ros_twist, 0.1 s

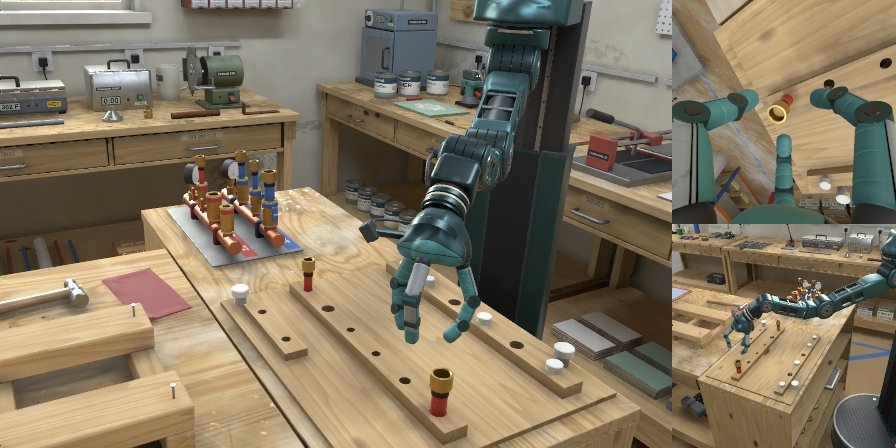R 789 112 146, 29 4 -96, -96 -3 -29, 59, tips 0 -37 152, 33 19 152, -33 19 153. Base. Camera 1510 380 594, -81 -46 -37, -50 87 3

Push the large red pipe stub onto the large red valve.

twist: {linear: {x: -0.008, y: 0.087, z: -0.030}, angular: {x: 0.03, y: 0.00, z: 0.12}}
gripper: {position: 0.059}
thumb: {thumb_x: 0.000, thumb_y: 0.000, thumb_z: 0.000}
index: {index_x: 0.000, index_y: 0.000, index_z: 0.000}
middle: {middle_x: 0.000, middle_y: 0.000, middle_z: 0.000}
cmd_vel: {linear: {x: 0.000, y: 0.000}, angular: {z: 0.00}}
